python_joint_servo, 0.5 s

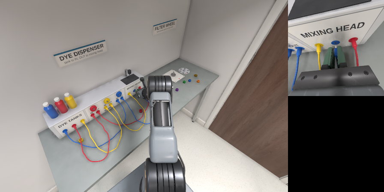R joints 37 60 83 110 38 40, 635 -298 61, 86 8 -50, 9 -100 1, 12. Torso joints 515. Base. Camera 5 117 747, 57 -43 -70, -60 -80 0
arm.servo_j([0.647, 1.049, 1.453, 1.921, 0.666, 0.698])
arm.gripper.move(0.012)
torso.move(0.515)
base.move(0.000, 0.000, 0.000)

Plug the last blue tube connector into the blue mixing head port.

arm.servo_j([0.632, 1.073, 1.404, 1.906, 0.648, 0.733])
arm.gripper.move(0.000)
